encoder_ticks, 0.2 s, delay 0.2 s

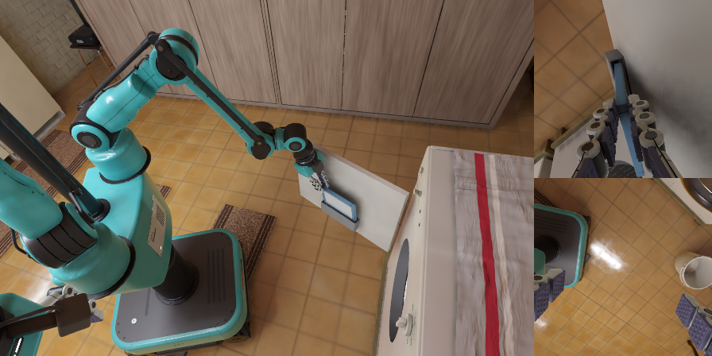R joints 56 -9 84 0 90 -56, 248 -479 1104, 0 0 -100, 0 -100 0, 116. L joints -9 60 152 0 73 -44, 663 82 615, 29 -4 -96, 77 61 20, 12. Torso joints 29. Camera 520 -564 1500, -4 64 -77, 98 -13 -15
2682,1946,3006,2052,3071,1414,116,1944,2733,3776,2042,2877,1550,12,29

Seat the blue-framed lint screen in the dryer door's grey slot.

2682,1946,3006,2051,3071,1414,116,1953,2785,3791,2056,2885,1540,0,29
